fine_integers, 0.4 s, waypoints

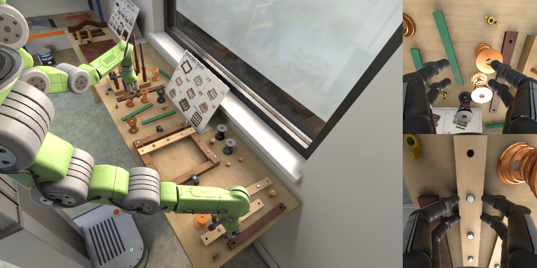R 499 -396 14, 0 0 -100, -2 100 0, 33, tips 19 -23 146, 18 26 146, -18 25 146, -18 -24 146. L 463 442 114, 0 0 -100, -1 100 0, 66, tips 18 41 147, 18 -41 147, -18 -41 147, -18 41 147. Base. Camera 192 -547 911, 42 51 -75, 83 -54 9
49862,-39601,1410,238,-31394,-1,3334,1853,-2335,14585,1842,2599,14591,-1842,2522,14579,-1842,-2418,14572,46289,44193,11357,-108,31404,24,6592,1844,4084,14696,1842,-4108,14652,-1842,-4106,14652,-1842,4110,14652,0,0,0

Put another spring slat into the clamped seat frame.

49872,-39585,3052,237,-31401,25,1837,1852,304,13417,1842,-1348,12709,-1842,-1335,12703,-1842,1311,12698,46308,44162,11360,-107,31410,15,6599,1844,4067,14695,1842,-4131,14650,-1842,-4130,14650,-1842,4134,14650,-7,-9,-1
